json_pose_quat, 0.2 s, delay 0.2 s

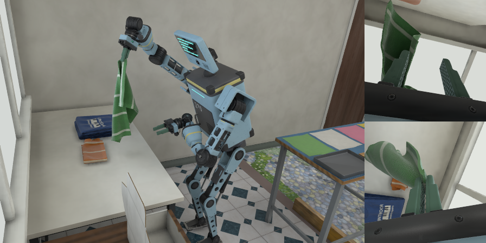R 588 -68 1412, 38 28 -88, 72 51 48, 4. L 405 -17 977, 98 2 -20, -2 100 -1, 50. Base. Camera 986 1505 1769, -40 -82 -40, -91 42 6
{"right": {"position": [0.588, -0.068, 1.412], "rotation": [0.109, 0.445, 0.861, 0.221], "gripper": 0.004}, "left": {"position": [0.405, -0.017, 0.977], "rotation": [0.631, -0.010, 0.776, 0.002], "gripper": 0.050}, "base": [0.000, 0.000, 0.000]}

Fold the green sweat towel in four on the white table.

{"right": {"position": [0.588, -0.068, 1.413], "rotation": [0.109, 0.446, 0.860, 0.221], "gripper": 0.000}}
